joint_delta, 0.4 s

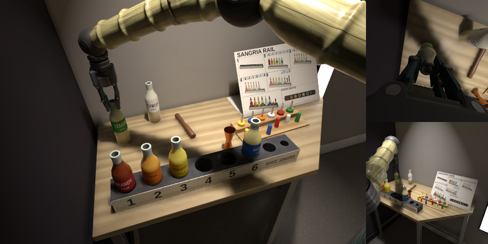R joints 112 -13 31 45 -25 -71 50, 948 148 194, 0 0 -100, -30 -95 0, 26. Torso joints 603. Camera 208 276 623, 68 -40 -61, -55 -84 -6

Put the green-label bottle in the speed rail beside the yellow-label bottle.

R597554515643498531517474
